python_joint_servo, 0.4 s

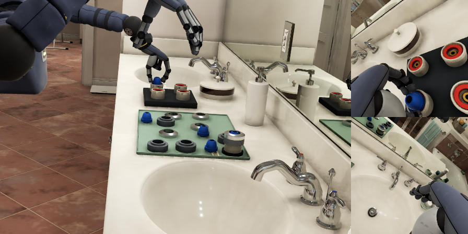R joints 87 88 -42 119 -92 102 -141, 391 -419 335, 0 0 -100, 98 -20 0, 96, tips 15 -12 123, 21 106 124, 4 106 125, -13 107 122, -28 104 102. L joints 77 79 -84 113 54 -62 59, 521 408 72, 0 0 -100, -96 -28 0, 35, tips 15 -21 125, 24 -71 125, 6 -72 125, -10 -42 57, -22 -40 52. Torso joints 712. Base. Camera 202 -1426 497, 21 93 -29, 98 -19 8
right.servo_j([1.524, 1.540, -0.729, 2.084, -1.611, 1.783, -2.460])
right.gripper.move(0.096)
right.move_thumb(0.015, -0.012, 0.123)
right.move_index(0.021, 0.106, 0.124)
right.move_middle(0.004, 0.106, 0.125)
right.move_ring(-0.013, 0.107, 0.122)
right.move_little(-0.028, 0.104, 0.102)
left.servo_j([1.342, 1.385, -1.472, 1.965, 0.938, -1.089, 1.030])
left.gripper.move(0.035)
left.move_thumb(0.015, -0.021, 0.125)
left.move_index(0.024, -0.071, 0.125)
left.move_middle(0.006, -0.072, 0.125)
left.move_ring(-0.010, -0.042, 0.057)
left.move_little(-0.022, -0.040, 0.052)
torso.move(0.712)
base.move(0.000, 0.000, 0.000)

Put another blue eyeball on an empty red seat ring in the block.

right.servo_j([1.524, 1.539, -0.730, 2.082, -1.612, 1.782, -2.461])
left.servo_j([1.400, 1.274, -1.440, 2.017, 0.959, -1.210, 1.059])
left.gripper.move(0.038)
left.move_thumb(0.015, -0.020, 0.125)
left.move_index(0.024, -0.073, 0.125)
left.move_middle(0.007, -0.073, 0.125)
left.move_ring(-0.010, -0.040, 0.063)
left.move_little(-0.022, -0.040, 0.057)
